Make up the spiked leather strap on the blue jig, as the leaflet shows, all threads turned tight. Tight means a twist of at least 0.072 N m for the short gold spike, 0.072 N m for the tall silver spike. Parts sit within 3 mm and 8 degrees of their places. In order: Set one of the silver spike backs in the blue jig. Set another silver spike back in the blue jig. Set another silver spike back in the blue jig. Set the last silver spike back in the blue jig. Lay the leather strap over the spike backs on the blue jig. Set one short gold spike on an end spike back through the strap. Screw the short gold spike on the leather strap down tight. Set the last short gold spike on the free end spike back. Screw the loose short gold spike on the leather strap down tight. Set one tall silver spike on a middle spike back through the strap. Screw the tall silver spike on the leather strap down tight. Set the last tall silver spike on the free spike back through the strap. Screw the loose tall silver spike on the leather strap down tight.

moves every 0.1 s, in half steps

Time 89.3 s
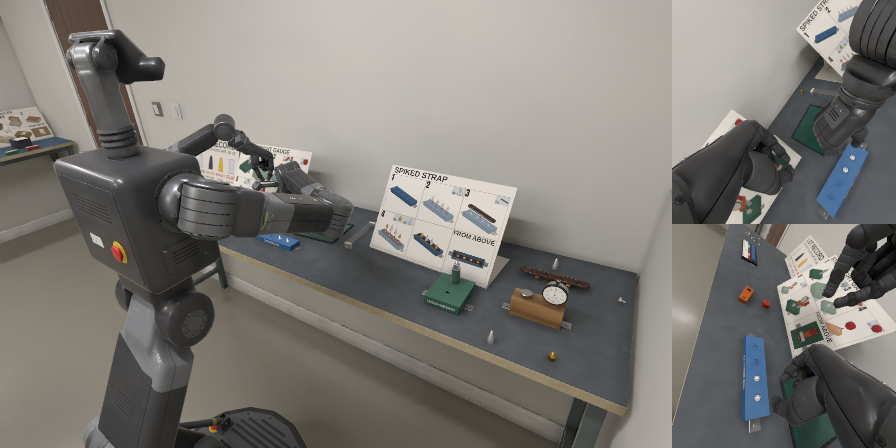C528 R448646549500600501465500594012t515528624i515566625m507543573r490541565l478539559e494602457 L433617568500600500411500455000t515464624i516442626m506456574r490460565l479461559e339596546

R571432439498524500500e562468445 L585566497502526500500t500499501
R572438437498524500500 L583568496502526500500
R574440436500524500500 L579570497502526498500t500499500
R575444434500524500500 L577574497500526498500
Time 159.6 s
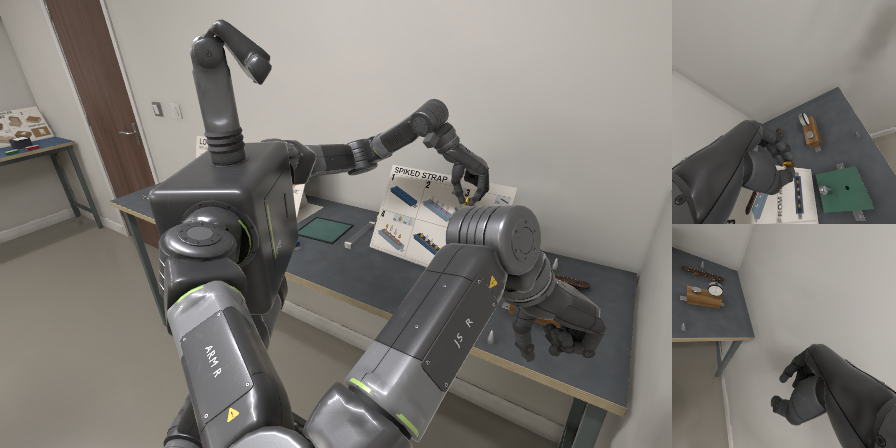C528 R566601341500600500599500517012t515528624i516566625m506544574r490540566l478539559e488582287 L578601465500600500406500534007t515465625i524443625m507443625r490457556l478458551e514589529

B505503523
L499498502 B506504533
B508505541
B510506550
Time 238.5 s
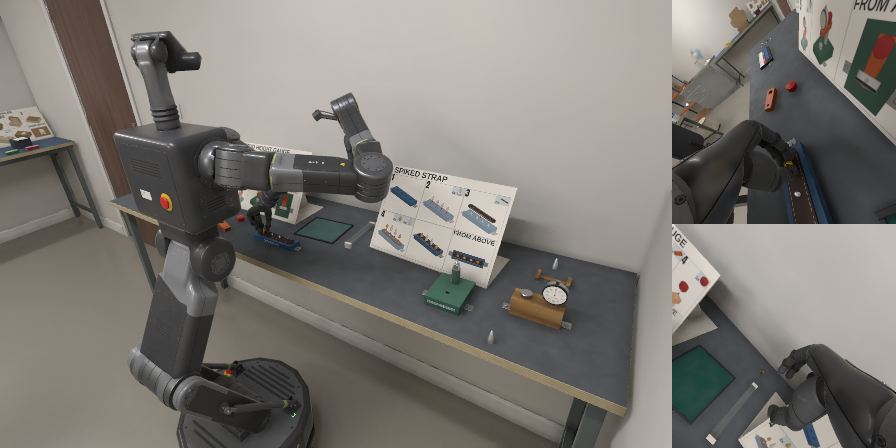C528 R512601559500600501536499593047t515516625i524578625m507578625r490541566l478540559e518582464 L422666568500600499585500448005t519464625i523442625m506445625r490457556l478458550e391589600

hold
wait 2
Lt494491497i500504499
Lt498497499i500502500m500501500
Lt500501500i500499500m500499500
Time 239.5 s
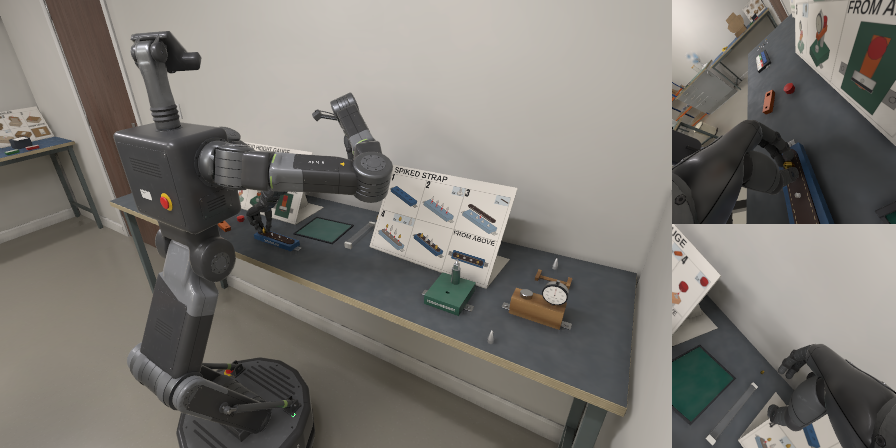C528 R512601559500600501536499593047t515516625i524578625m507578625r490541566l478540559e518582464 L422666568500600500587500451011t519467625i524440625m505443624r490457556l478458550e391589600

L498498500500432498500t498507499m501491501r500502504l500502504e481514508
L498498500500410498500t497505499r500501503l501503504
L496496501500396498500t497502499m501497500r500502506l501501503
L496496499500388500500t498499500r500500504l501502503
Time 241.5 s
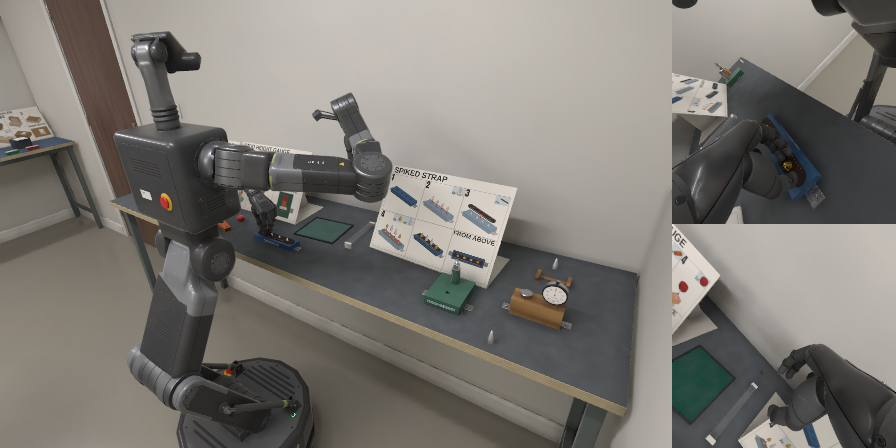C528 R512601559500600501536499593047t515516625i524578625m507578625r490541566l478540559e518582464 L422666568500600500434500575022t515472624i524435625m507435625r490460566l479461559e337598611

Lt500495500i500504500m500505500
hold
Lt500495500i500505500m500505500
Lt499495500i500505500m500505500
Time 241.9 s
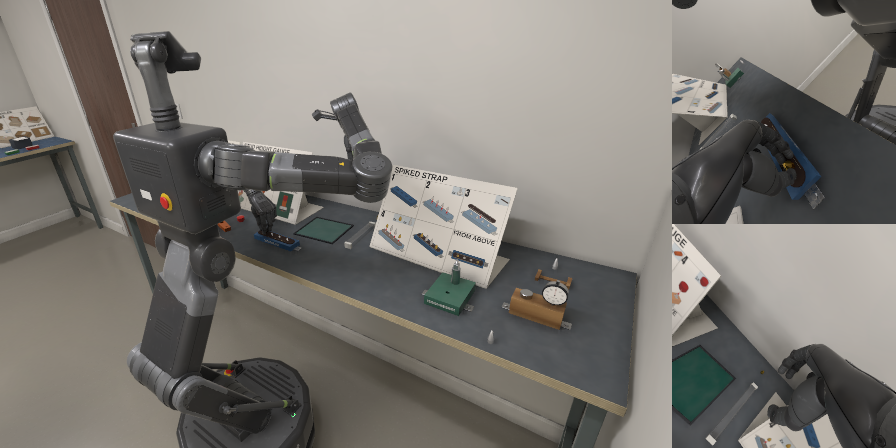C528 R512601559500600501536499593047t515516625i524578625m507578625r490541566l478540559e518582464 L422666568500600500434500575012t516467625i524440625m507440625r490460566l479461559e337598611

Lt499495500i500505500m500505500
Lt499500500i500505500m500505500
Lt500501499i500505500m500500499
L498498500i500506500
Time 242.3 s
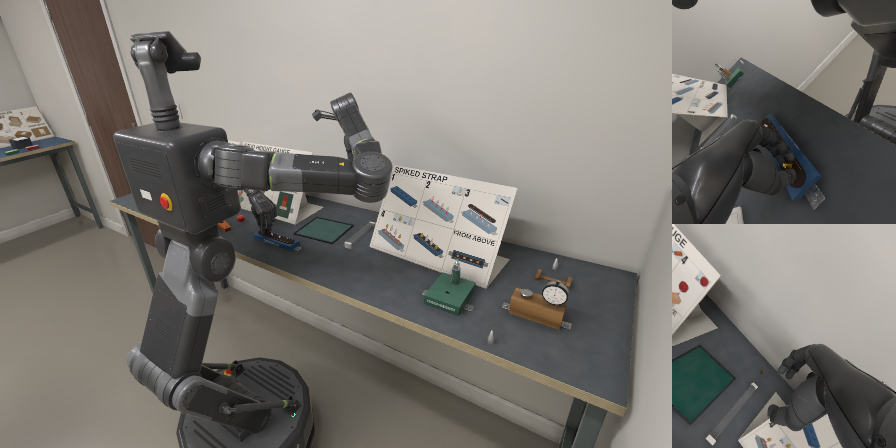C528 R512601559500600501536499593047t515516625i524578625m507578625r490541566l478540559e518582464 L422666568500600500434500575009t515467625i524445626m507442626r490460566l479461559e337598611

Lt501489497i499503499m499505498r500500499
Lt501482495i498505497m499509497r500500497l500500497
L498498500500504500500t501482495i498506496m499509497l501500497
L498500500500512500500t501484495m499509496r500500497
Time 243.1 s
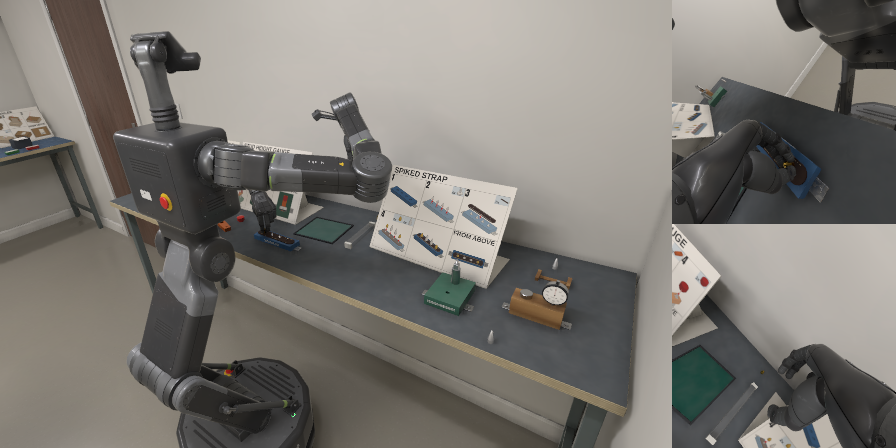C528 R512601559500600501536499593047t515516625i524578625m507578625r490541566l478540559e518582464 L422666568500600501457499590004t517463624i523445624m506444625r490460560l479460554e342598611

L498504500500568500500t499479492l500500498
L498504498500570500500i498510497r500499498l500499498
L498504498500572502500t496481492i498511496r500499498e567498495
L496504499500572502500
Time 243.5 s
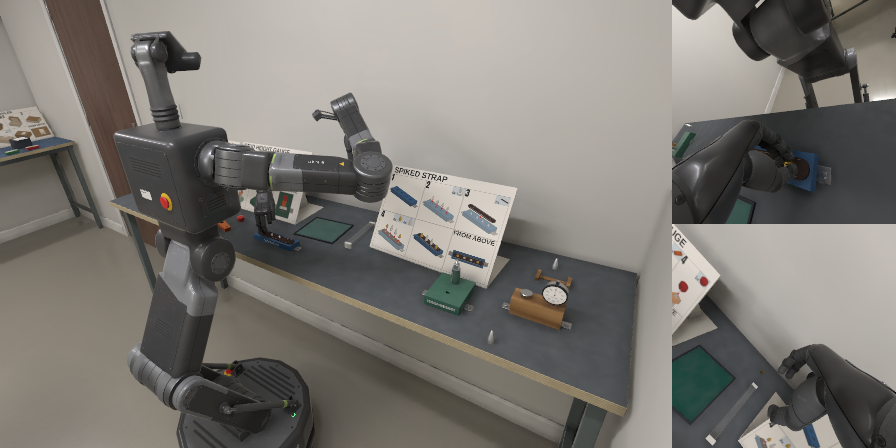C528 R512601559500600501536499593047t515516625i524578625m507578625r490541566l478540559e518582464 L422666568501600500502500600002t521462624i524444626m506445625r490459557l479459552e353599611

L496504499500572502500t493481492r500499499l500499499
L494504499500572500500
L494504499500564500500t490482492r499499499l500499499
L494502499500554502500e549492491
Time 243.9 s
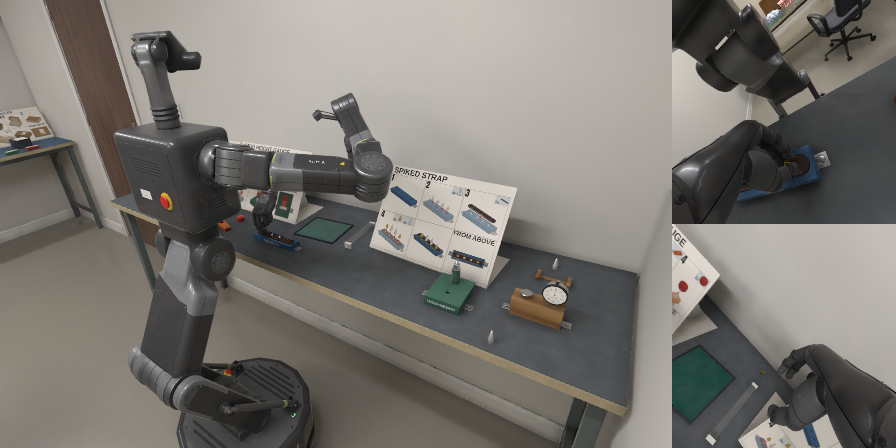C528 R512601559500600501536499593047t515516625i524578625m507578625r490541566l478540559e518582464 L423666568501600500545500590000t523461623i524444626m505447624r490458556l478458551e364598609

L494502499502538502500t487482492m500506496r500499499
hold
hold
hold
Lt495488496i498509497m500505498
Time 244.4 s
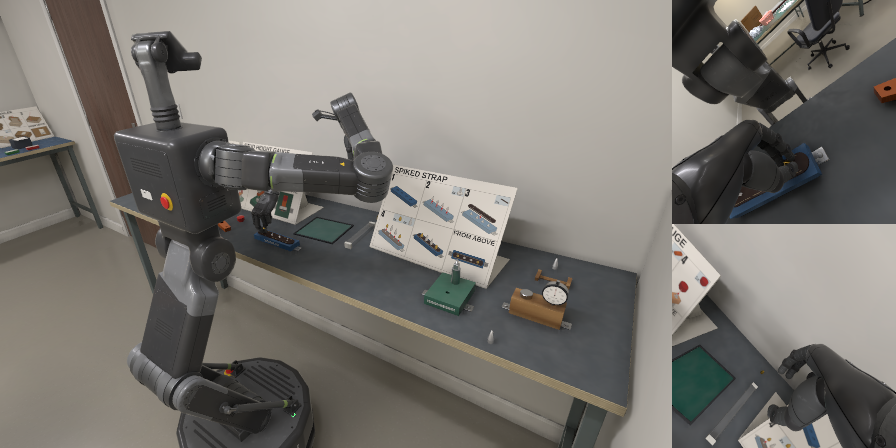C528 R512601559500600501536499593047t515516625i524578625m507578625r490541566l478540559e518582464 L422666568501600500555499584000t523460623i524444626m505447624r490458556l478458551e369597608

Lt496496499i499503499m500502499
Lt500501500i500499500m500499500
Lt499501500i500498500m500498500
Lt499502500i500498500m500497500
L494502501t499502500i500498500m500496501
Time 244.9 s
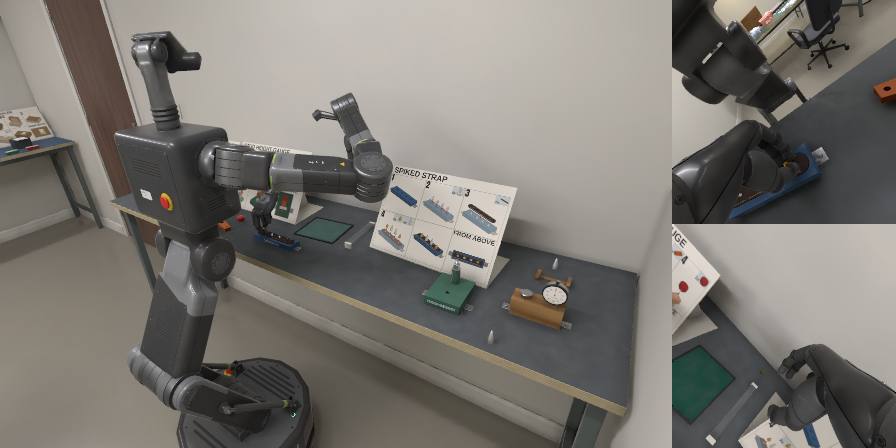C528 R512601559500600501536499593047t515516625i524578625m507578625r490541566l478540559e518582464 L422666568500600501555499583003t524462624i525442626m505447623r490458556l478458551e369597608

Lt497506500i500493500m500491501r500501502l500501501
Lt494509501i499494500m501489502r500503503
Lt493507501i499496500m501489502r500501506l501502505
Lt495503501m501496501r500501504l501501503
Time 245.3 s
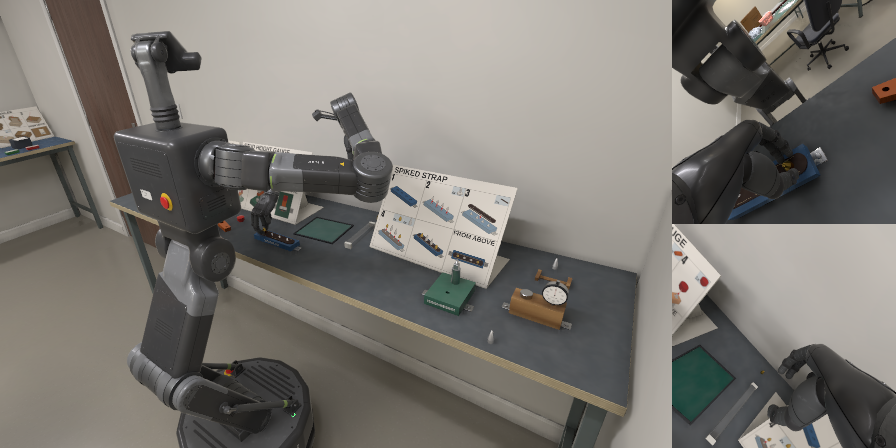C528 R512601559500600501536499593047t515516625i524578625m507578625r490541566l478540559e518582464 L422667568500600501555499583019t518470624i524436626m505436625r490460559l478460553e369597608

Lt497500500m501500500r500500503l500501503
Lr500500502l500501504
Li500501500r500500502
Lr500500502l501500503
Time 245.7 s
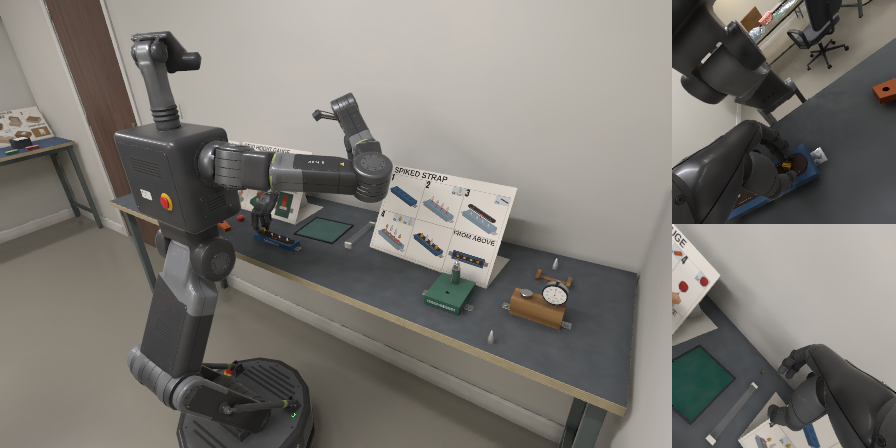C528 R512601559500600501536499593047t515516625i524578625m507578625r490541566l478540559e518582464 L422667568500600501555499583019t516470624i524436626m506436625r490460563l478461558e369597608

Lr500500502
Lr500500502
R499506506500504500500t500506500i500495500m500495500 L498486498t499503500i500497500m500498500l500500501
R507522515498510500500 L498464498
R517544531498518500500t500506500i500495500 L498442502500486500500
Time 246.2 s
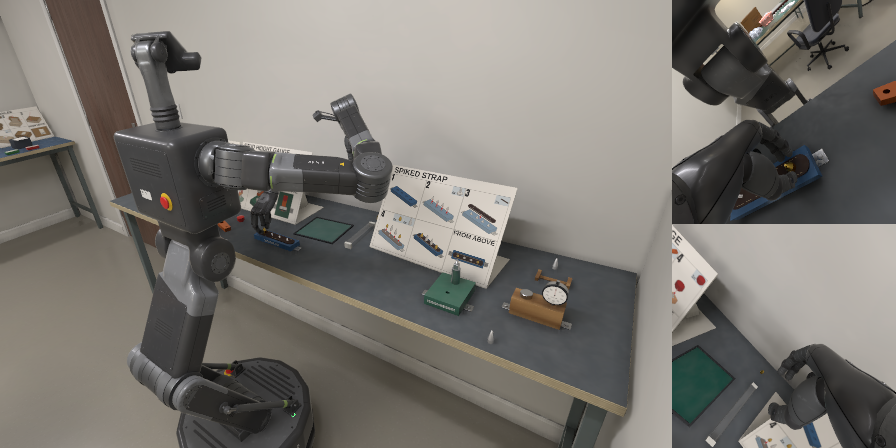C528 R513603560500600500539500592039t515520625i524574625m507574625r490541566l478540559e518583465 L422664568500600501555499583023t515472624i524434626m506434625r490460566l479461560e369596609

R529564547500524500500t500505500i500495500m500495500 L496428509498460500500
R536574558500530500500i500496500 L494426518498440500500e438464524
R539578563500532500500t500501500i500499500m499500500 L492424527500430500500
R539576565500534498500t500506499i500497500m500498500r500500498l501500499 L492428535500428500500
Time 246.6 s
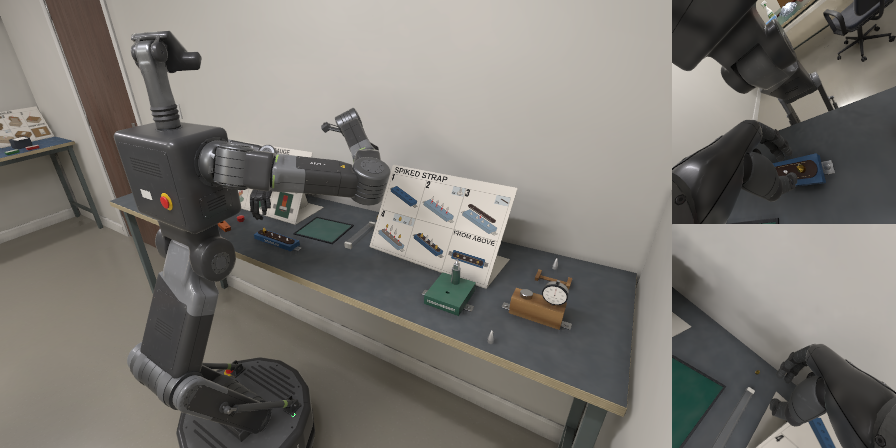C528 R519617571499600500555501584031t515524625i524569625m506570625r490541566l478540559e517589474 L422650571500600501524499597024t515473624i524433626m506434625r490460566l479461560e358589613

R539578563502534498500t500501500i500499500r500499500l501500501 L491432541500428498500
R538580559502534498500t500503500i500498500m500498500l500499500 L490436547500428498500
R537582555502534498500t500498500i500501500r500500501l500500501 L489440552500430500500e421464506
R534586552500534498500 L490444556498430500500e422464501
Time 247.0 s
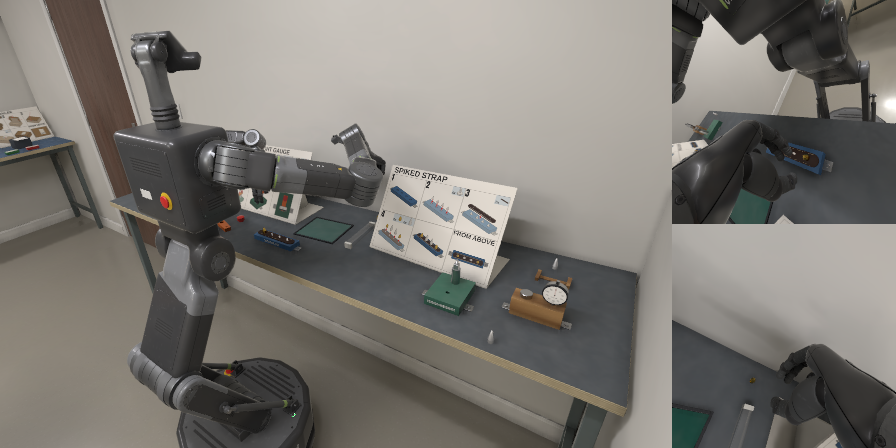C528 R527633582499600500572501569027t515527624i524568625m506569625r490540566l479539559e513595487 L420638580500600501476499597025t515473624i524433626m506434625r490460566l479461560e342583615

R532592548500534498500 L491448559498430500500
R526594541502532498500e467530561 L489450560500430498500
R520602532502534498500e463532556 L489452560500430500500
R515596521502530500500i500499500 L489452562500428500500
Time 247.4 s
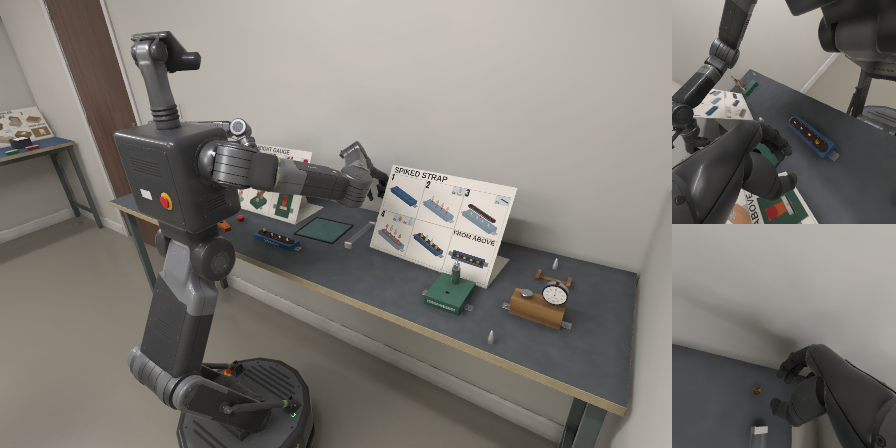C528 R532651591500600499586501552029t515525624i524569625m506569625r490540566l479539560e506602499 L418628592500600500435500576025t515473624i524433626m506434625r490460566l479461560e328577613

R509584510502524500500 L490454564500428500500
R504560501502516498500 L490454564502428500500
R500536498 L490454564502430500500
R500518498 L490456564500430500500
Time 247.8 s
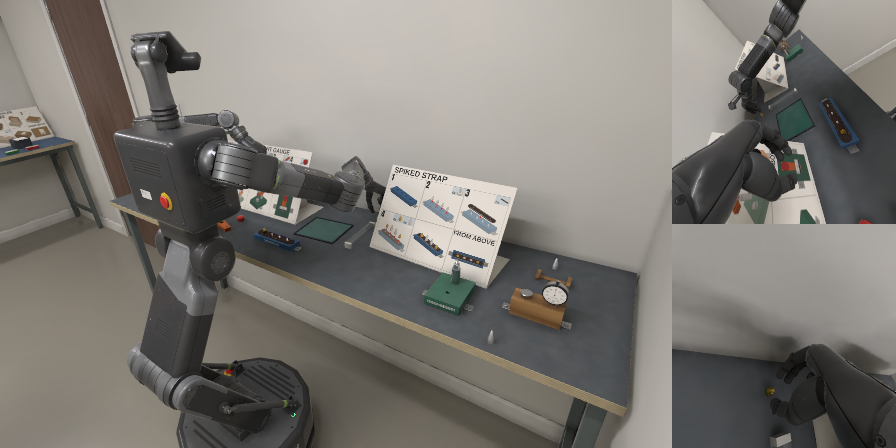C528 R533665593500600500591500541028t515525624i524568625m506569625r490540566l479539560e501607504 L416620605500600500407500536025t515473624i524433626m506434625r490460566l479461560e317573610

R500506498 L490456564500428500500e470474486
L490456564500428500500e475470489
R500498498 L490456564500428500500
L490456564500428500500
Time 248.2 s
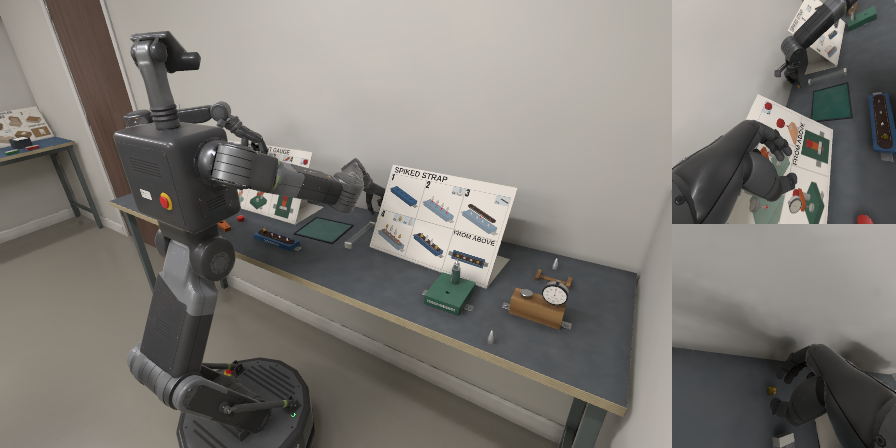C528 R533666593500600500591500541028t515525624i524568625m506569625r490540566l479539560e501607504 L414611618500600500401500489025t515473624i524433626m506434625r490460566l479461560e312568608

L491454561502428500500
L492456555502434500500
L494460546500446500500
L497470531500460500500
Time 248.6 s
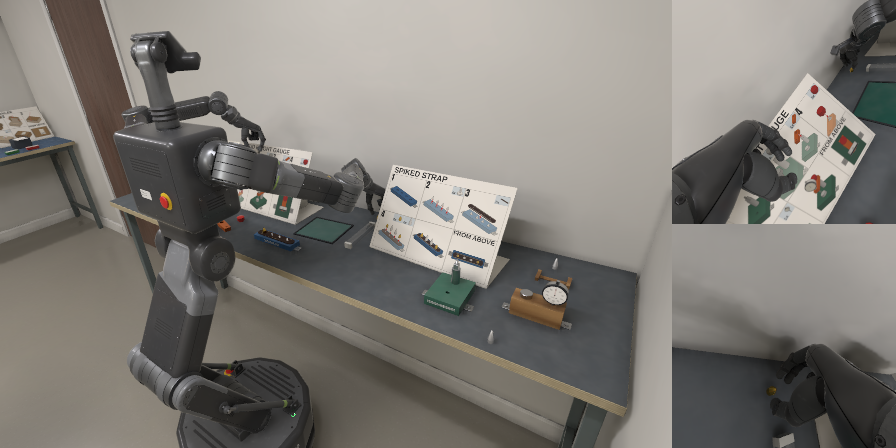C528 R533666593500600500591500541028t515525624i524568625m506569625r490540566l479539560e501607504 L412604629500600500415500448025t515473624i524433626m506434625r490460566l479461560e313565608

L498478519500474500500
L498488509502486502500
hold
hold
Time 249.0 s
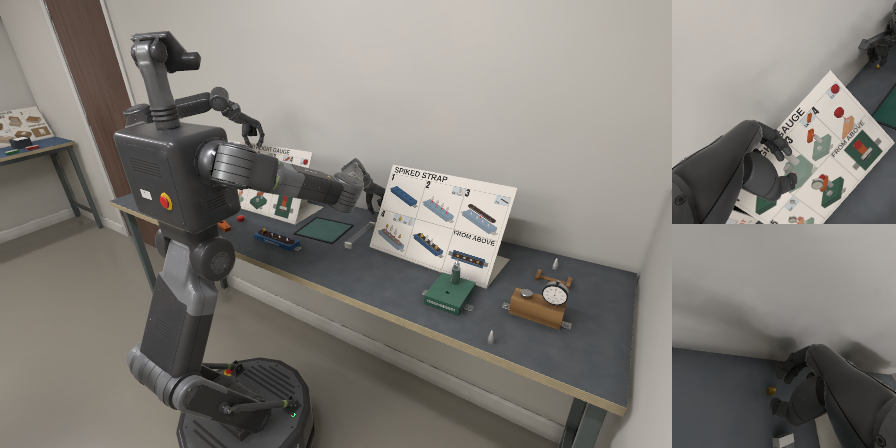C528 R533666593500600500591500541028t515525624i524568625m506569625r490540566l479539560e501607504 L411601633500600500422500438025t515473624i524433626m506434625r490460566l479461560e314564608

L501498496500500500500
hold
R500500498
R502512500
R502526500
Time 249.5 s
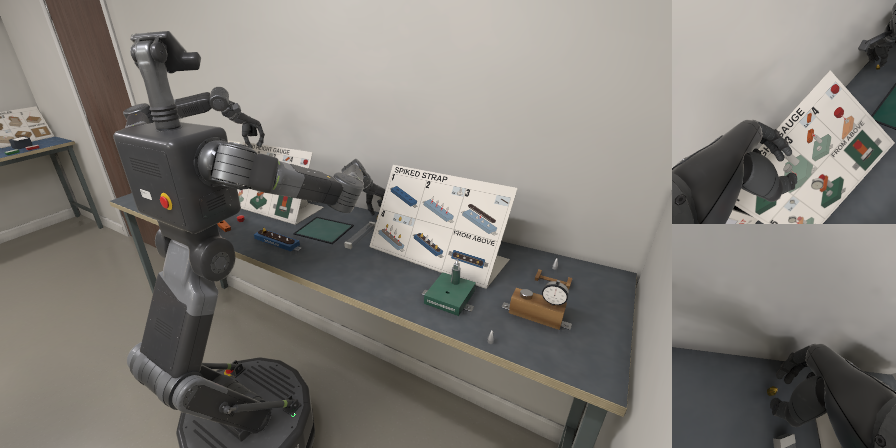C528 R534667593500600500591500541028t515525624i524568625m506569625r490540566l479539560e501608504 L411601632500600500422500437025t515473624i524433626m506434625r490460566l479461560e314564608

R502530500500500502500
R502526500
R502518500
R500512498
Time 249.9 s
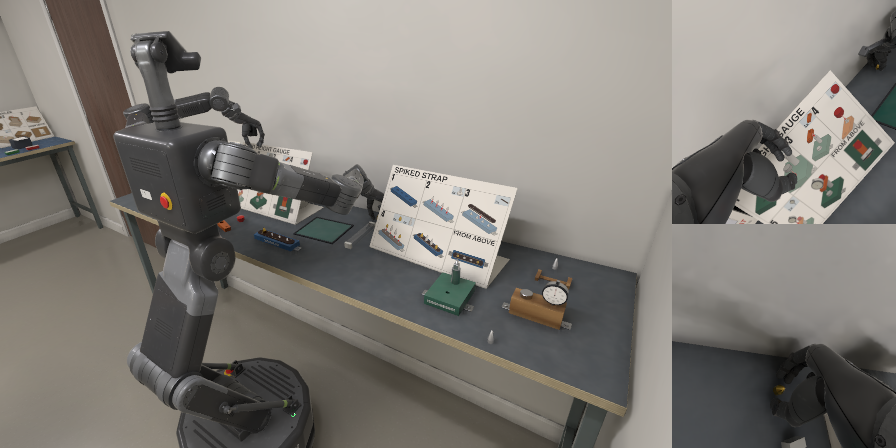C528 R534672593499600500591501541028t515525624i524568625m506569625r490540566l479539560e499610505 L411601632500600500422500438025t515473624i524433626m506434625r490460566l479461560e314564608

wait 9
R502496498
hold
hold
R502498498
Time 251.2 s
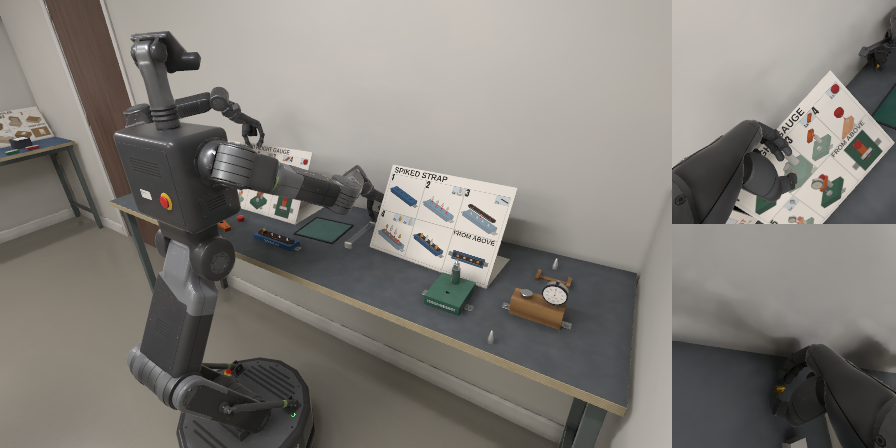C528 R534673593500600500591500541028t515525624i524568625m506569625r490540566l479539560e499610505 L411601632500600500422500438025t515473624i524433626m506434625r490460566l479461560e314564608

hold
hold
Rt500504500i500495500m500496500
hold
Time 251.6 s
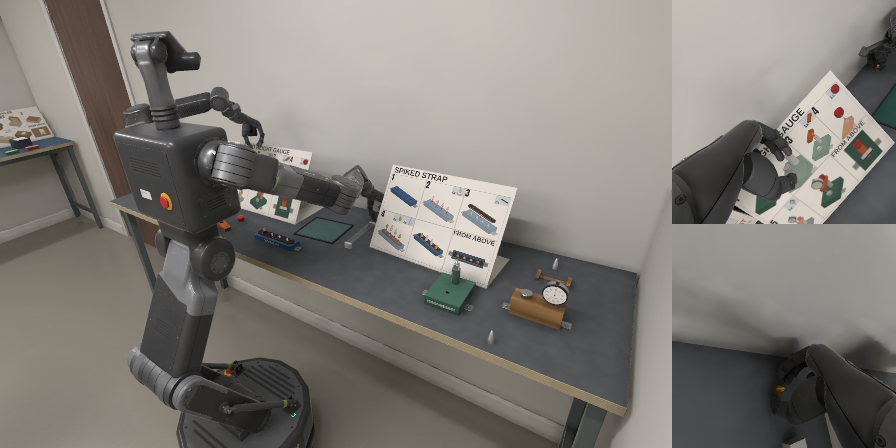C528 R534673593500600500591500541024t515527624i524565626m506567625r490540566l479539560e499610505 L411601632500600500422500438025t515473624i524433626m506434625r490460566l479461560e314564608

Rt500504500i500495500m500496500
Rt500504500i500495500m500496500
Ri500495500m500496500
Rt500504500i500494500m500495500
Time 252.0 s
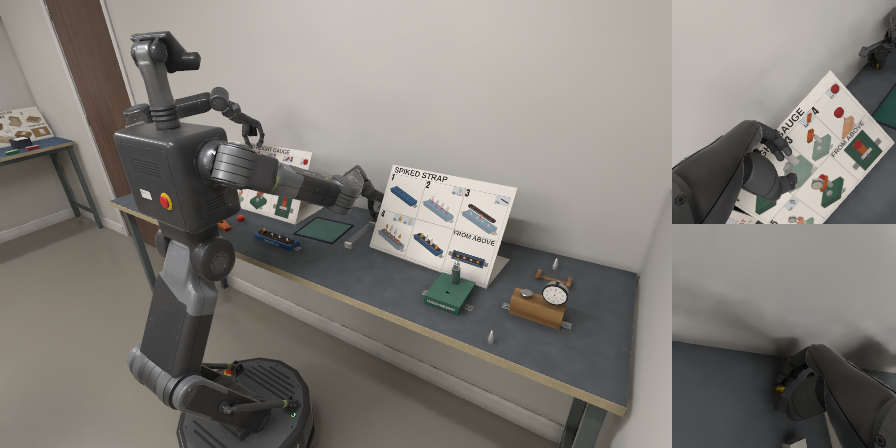C528 R534673593500600500591500541014t515531624i524559626m506562625r490540566l479539560e499610505 L411601632500600500422500438025t515473624i524433626m506434625r490460566l479461560e314564608

Rt500504500i500494500m500495500
Rt500504500i500494500m500495500
Rt500499500i500499499m500495500
Rt500502500i499497499m500499500
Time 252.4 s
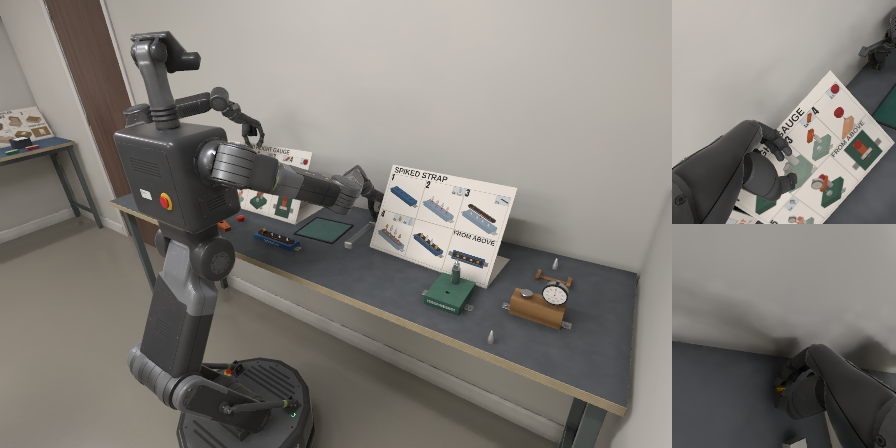C528 R534673593500600500591500541009t515532625i524555626m506557626r490540566l479539560e499610506 L411601632500600500422500438025t515473624i524433626m506434625r490460566l479461560e314564608

Rt500507498i499496499m500499499r500500499l500500499
Rt501510497i499496499m500499498r500500497l500500497
Rt501507498
Rt501507498i499496498m500496498r500500497l501500497
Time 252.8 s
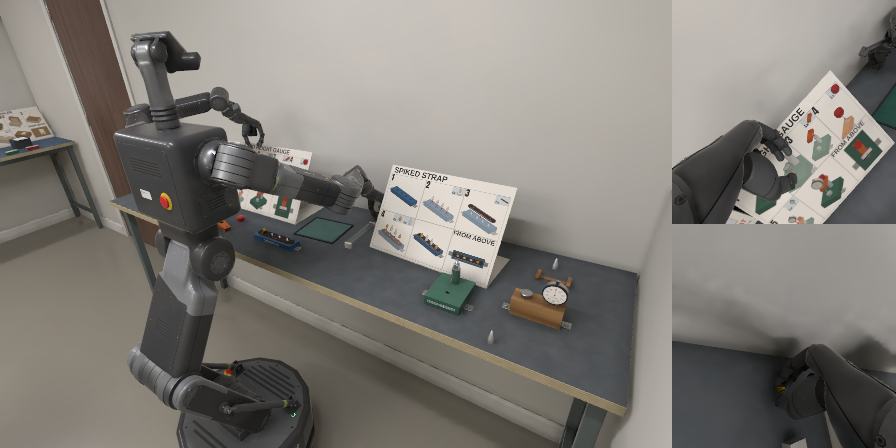C528 R534673593500600500591500541007t515534624i524555626m506558625r490540564l479539557e499610505 L411601632500600500422500438025t515473624i524433626m506434625r490460566l479461560e314564608

Ri499495499r500500497l501501498
Rr500500497l500501498
Rm500496499r500500497l500500498
R500494498l500500498
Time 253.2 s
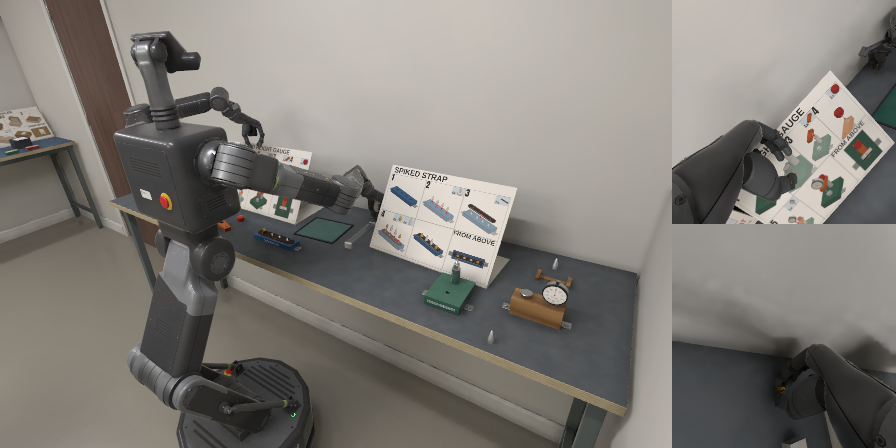C528 R534673593500600500591500541007t515534624i524554626m506558625r490540560l479540554e499610505 L411601632500600500422500438025t515473624i524433626m506434625r490460566l479461560e314564608

R497478497500496500500t501507498r500501498l500501498
R490458494500490500500t501508498
R465446481500470500500r500501498l500501499
R435448466500450500500r499501498l500500499e543486420
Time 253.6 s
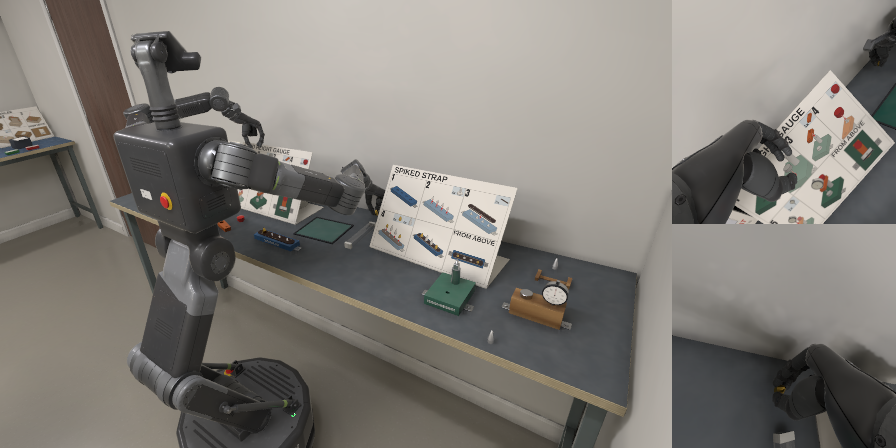C528 R530665592500600500585500552007t515534624i524554626m507558625r490541558l478541553e502608501 L411601633500600500422500438025t515473624i524433626m506434625r490460566l479461560e314564608

R414458454500436500500i499495498m499495498e543486408
R406466450500432500500t501509498r500501499l500500499e536484414
R403474450500432502500r500501499
R401478453500432502500m500496498
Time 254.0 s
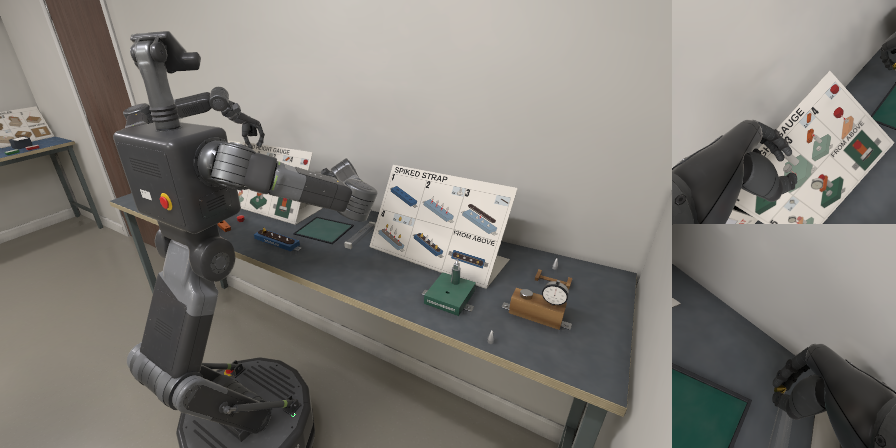C528 R512659582500600500555500584006t515534625i524553626m506557625r490542557l478541552e509606485 L411601632500600500422500438025t515473624i524433626m506434625r490460566l479461560e314564608

R399480453500432502500
R401482453500432502500
R401486451498432502500
R401488451498432502500
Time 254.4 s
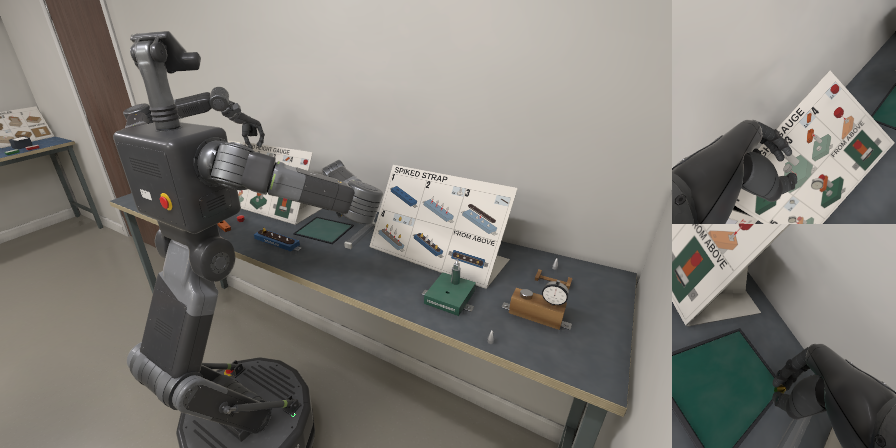C528 R494656573500600500513500599006t515534625i524553626m506557625r490542556l478541551e512603474 L412601632500600500422500438025t515473624i524433626m506434625r490460566l479461560e314564609

R401488453500434500500e510478473
R401490453500432500500
R403492452500434502500
R401496453500432502500
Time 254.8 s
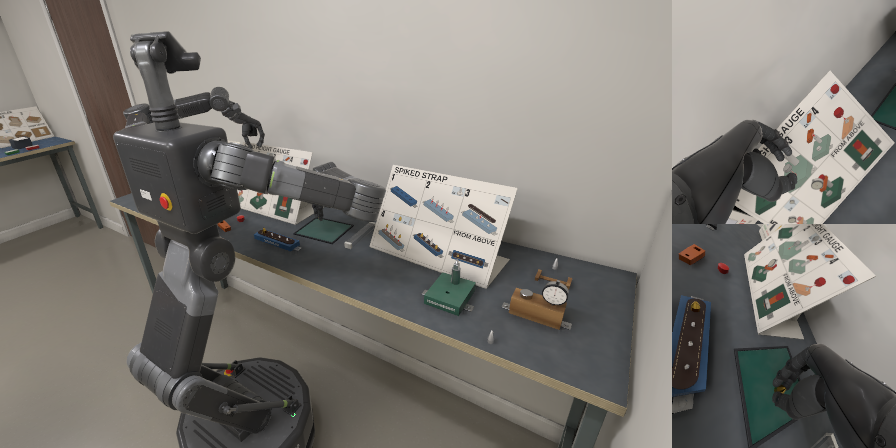C528 R475654564500600500469500595006t515534625i524553626m506557625r490542556l478541551e514599470 L412601632500600500422500438025t515473624i524433626m506434625r490460566l479461560e314564609

R399498451500432502500
R399500451500432502500
R401506451500434502500
R405512454500436500500
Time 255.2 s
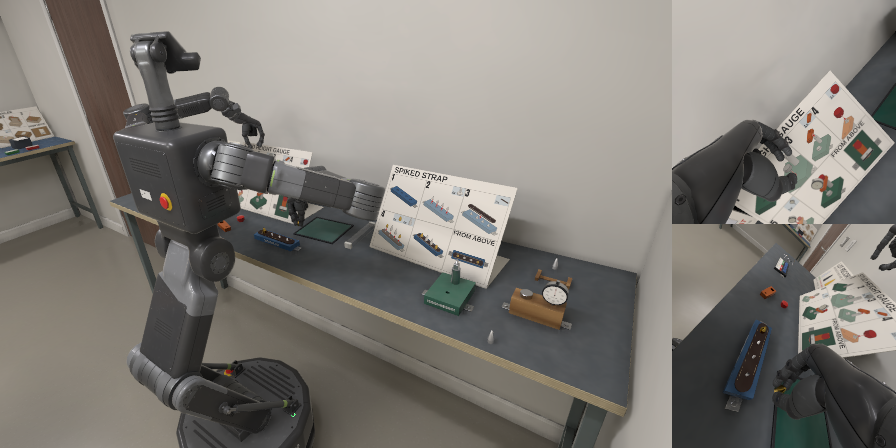C528 R456655554500600501431499572006t515534625i524553626m506557625r490542556l478541551e514600471 L412601632500600500422500438025t515473624i524433626m506434625r490460566l479461560e314564609

R424524464498444500500
R447534475498458500500
R475532487500478500500
R490524494500488500500
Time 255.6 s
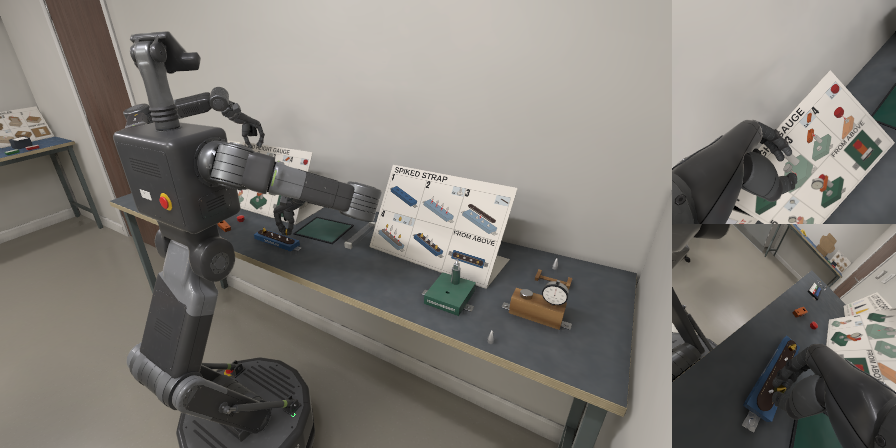C528 R447661550500600500415500553006t515534625i524553626m506557625r490542556l478541551e512603476 L411601632500600500422500438025t515473624i524433626m506434625r490460566l479461560e314564609

R500512498500474502500
R502504498500452502500
R502498498500426500500
R500498498500406500500
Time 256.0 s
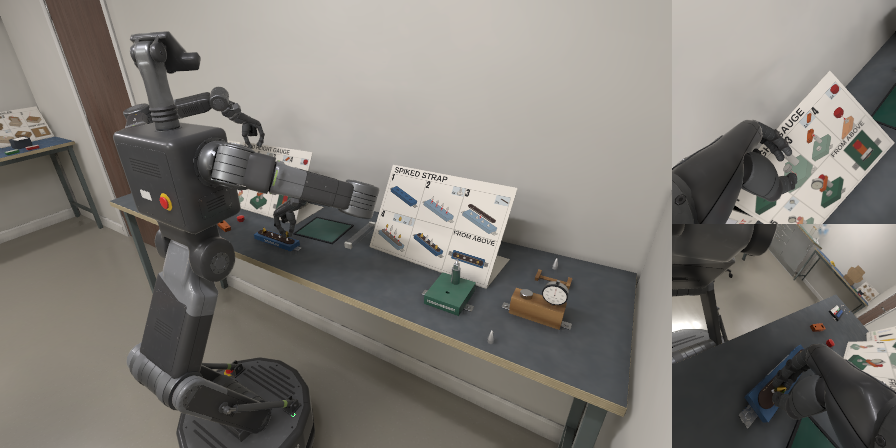C528 R447662550500600500402500520006t515534625i524553626m506557625r490542556l478541551e511604481 L412601632500600500422500438025t515473624i524433626m506434625r490460566l479461560e314564609

R500498500500394500500e480492593
R500498500500394500500
R500496500500408500500
R500498498500426500500
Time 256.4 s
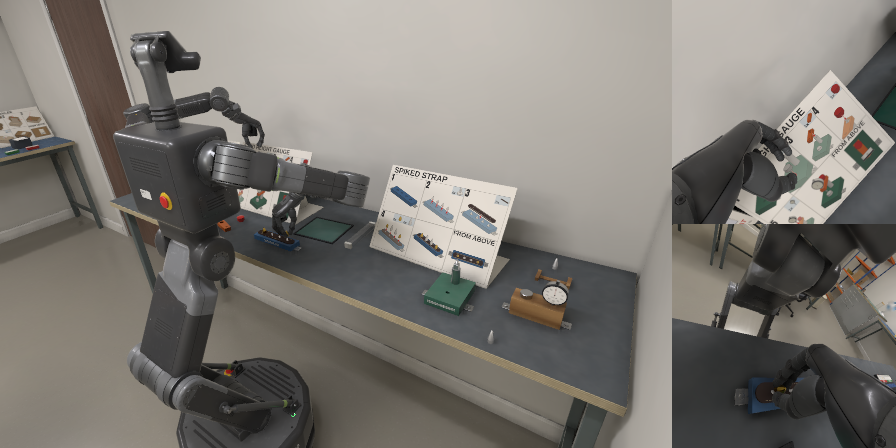C528 R447662550499600500410499455006t515534625i524553626m506557625r490542556l478541551e506603498 L411601633500600500422500438025t515473624i524433626m506434625r490460566l479461560e314564609

R502498498500450498500
R501498496500468498500
R501498496500484500500
R502500498500494500500
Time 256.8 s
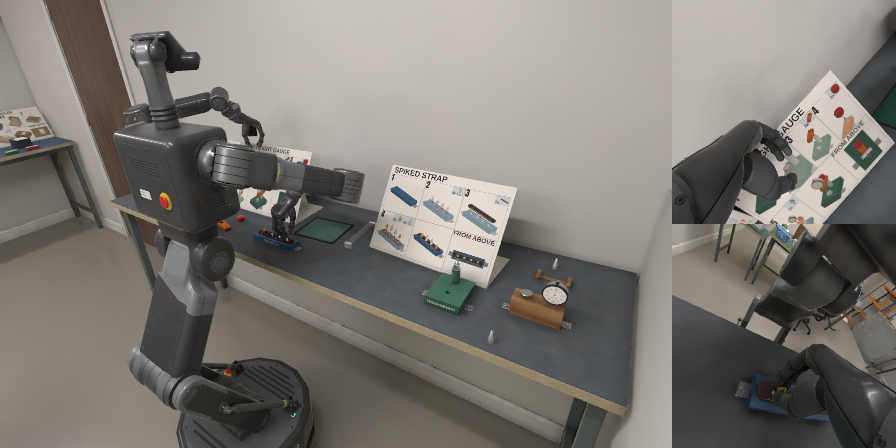C528 R447662550499600500421499438006t515534625i524553626m506557625r490542556l478541551e504602504 L411601632500600500422500438025t515473624i524433626m506434625r490460566l479461560e314564609

hold
R500498498
hold
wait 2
R502502498
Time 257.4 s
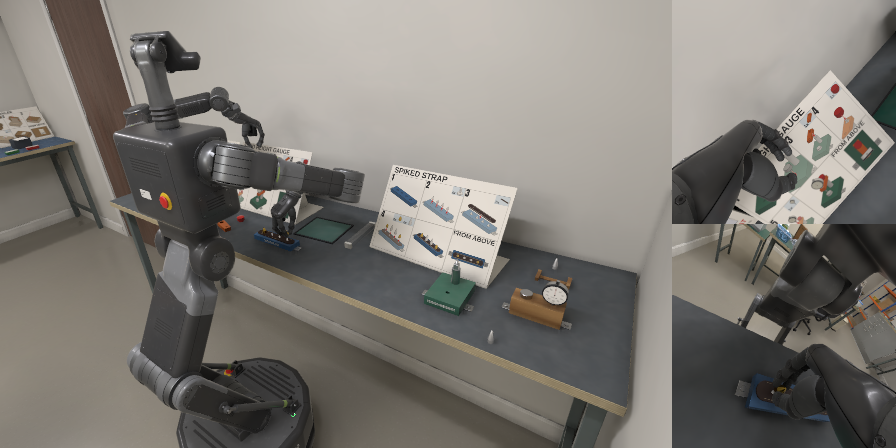C528 R447662550500600500421500438006t515534625i524553626m506557625r490542556l478541551e503602504 L411601632500600500422500438025t515473624i524433626m506434625r490460566l479461560e314564609

R502506498
R500508498
R500506498
R500506498
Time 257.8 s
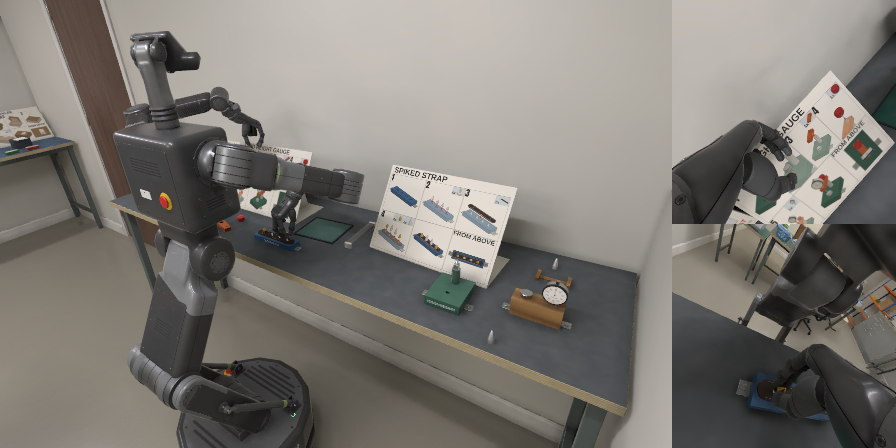C528 R447664550500600500421500438006t515534625i524553626m506557625r490542556l478541551e503603504 L411601632500600500422500438025t515473624i524433626m506434625r490460566l479461560e314564609

hold
R499502496
hold
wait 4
R502502498
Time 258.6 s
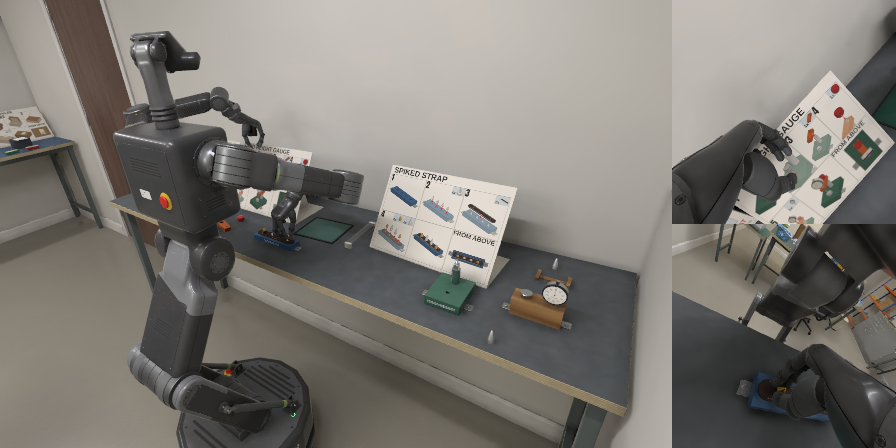C528 R447665550500600500421500438006t515534625i524553626m506557625r490542556l478541551e503603504 L411601632500600500422500438025t515473624i524433626m506434625r490460566l479461560e314564609

R502504498
R500506498
R500504498
R500504498
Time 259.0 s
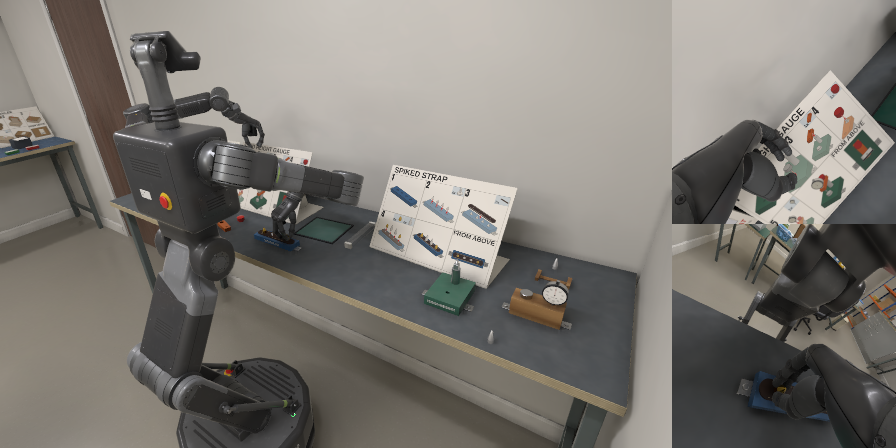C528 R447666550500600500421499438006t515534625i524553626m506557625r490542556l478541551e503604504 L411601632500600500422500438025t515473624i524433626m506434625r490460566l479461560e314564609

R502502498
hold
Rt501510497i499497499r500501499
hold
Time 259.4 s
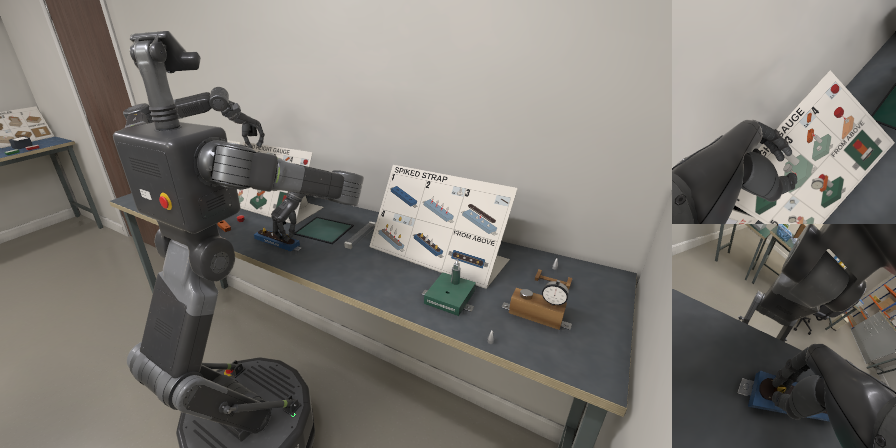C528 R447666550500600500421500438006t515535625i524553626m506558625r490543556l478541551e503604504 L411601632500600500422500438025t515473624i524433626m506434625r490460566l479461560e314564609

hold
hold
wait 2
R500500498502512500500t501510497m500494498
R500500498502528500500i499496499e512498479
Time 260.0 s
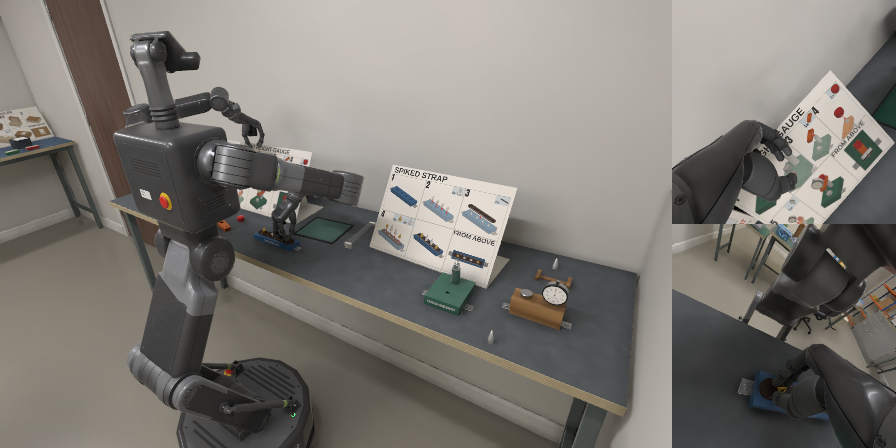C528 R447666550500600500420500440006t515535624i524554626m506558625r490543556l478541551e503604504 L411601632500600500422500438025t515473624i524433626m506434625r490460566l479461560e314564609

R501500496500548500500i499496498
R501502496500566500500
R499502496500586502500
R499502496500600502500e527502412
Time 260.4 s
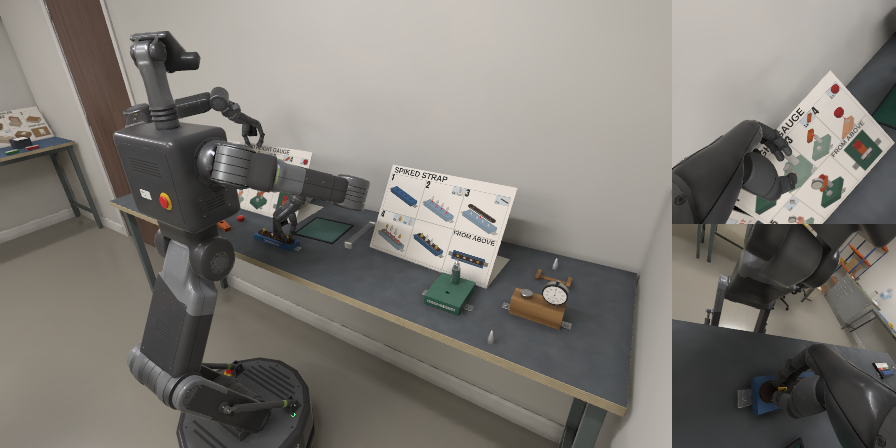C528 R447666550500600500403500477005t515535624i524553625m506558625r490543556l478541551e507605494 L411601632500600500422500438025t515473624i524433626m506434625r490460566l479461560e314564609

R499500496500610502500
R500500498502610500500
R497500497502610502500e500528410
R495500497502610502500e472568406
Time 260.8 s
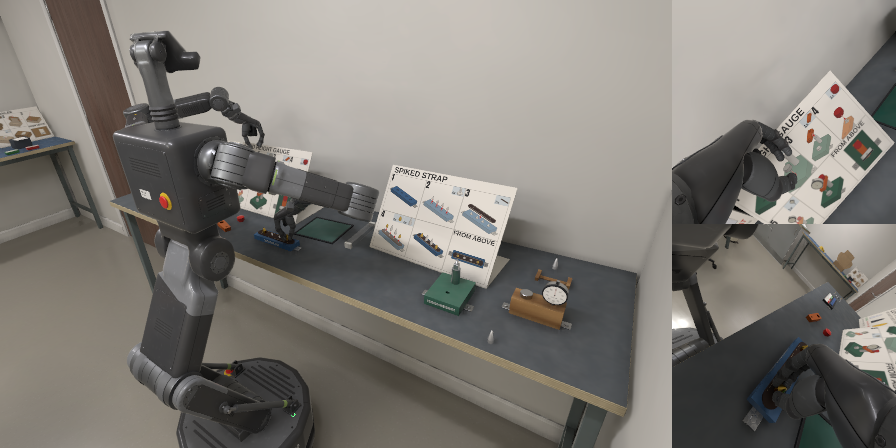C528 R447666550501600500412500547005t515535624i524553625m506558625r490543556l478541551e511606477 L411601632500600500422500438025t515473624i524433626m506434625r490460566l479461560e314564609

R498502498500612502500e454590414 L500498498
R500500498500612502500
R500500500502610500500
R498500500502610500500
